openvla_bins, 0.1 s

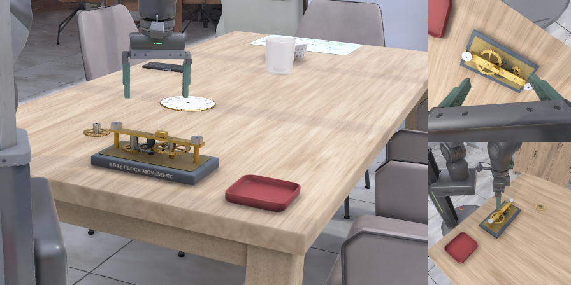R -120 -106 1489, -4 95 31, -99 2 -16, 110. Base. Camera 1301, 4 -95 -31

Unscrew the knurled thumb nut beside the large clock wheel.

132 131 128 127 170 141 162 128 128 128
